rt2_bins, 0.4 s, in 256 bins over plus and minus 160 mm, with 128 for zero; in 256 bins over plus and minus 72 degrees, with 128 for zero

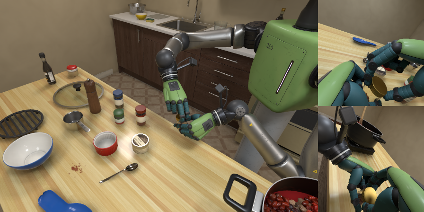R 479 35 132, -12 20 -97, 6 98 20, 31, tips 14 23 124, 25 68 125, 6 70 125, -10 43 56, -22 42 51. L 494 40 93, 58 -64 -51, -73 -68 2, 18, tips 16 -16 123, 17 -51 125, 6 -46 61, -10 -43 56, -22 -42 51. Camera 694 518 581, -20 -76 -61, -97 23 2

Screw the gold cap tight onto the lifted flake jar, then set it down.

0 128 128 128 128 129 125 212 129 129 128 128 128 128 128 128 128 128 128 128 128 128 128 128 128 128 128 128 128 247 127 129 128 128 129 127 128 128 128 128 128 128 128 128 128
